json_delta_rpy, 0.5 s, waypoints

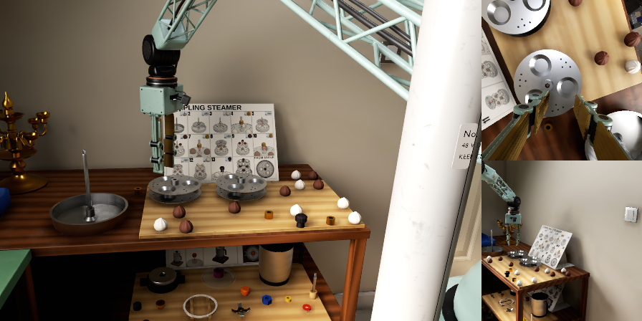R 915 437 136, -1 1 -100, -87 49 1, 51. Camera -272 401 546, 93 -16 -32, -16 -99 3

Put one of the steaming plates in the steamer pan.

{"arm": {"position": {"x": 23.4, "y": -32.3, "z": -20.5}, "rotation": {"roll": -0.6, "pitch": -0.4, "yaw": -1.4}, "grip": 0.26}}
